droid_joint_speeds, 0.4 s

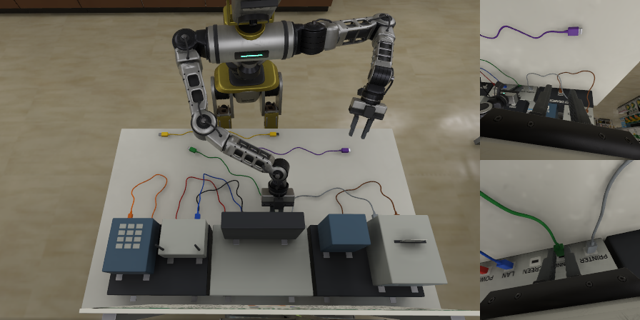R joints 75 -5 -93 54 44 -68 75, 608 50 840, 57 -5 -82, 8 100 0, 17. L joints 112 111 -107 134 85 -62 4, 356 367 979, 55 -21 -81, 35 94 0, 33. Torso joints 394. Base. Camera 861 -89 1864, -44 2 -90, 8 100 -1

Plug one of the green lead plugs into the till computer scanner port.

[-0.01, -0.06, 0.00, -0.15, -0.01, 0.06, -0.07, 1.00, 0.00, -0.01, 0.00, -0.01, 0.00, 0.00, 0.00, 0.70, 0.000, 0.000, 0.000, 0.000]
